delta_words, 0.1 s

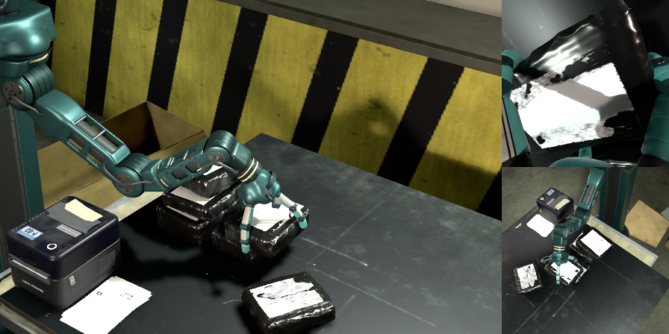R 75 1006 1420, 18 98 -1, -98 18 5, 148, tips 0 -92 147, 73 42 150, -81 47 145. Camera 1909, 2 51 86, 100 -4 0

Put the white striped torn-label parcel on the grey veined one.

R left 1 up 20 near 1 tipaway 0t499525507i477483506m526478509
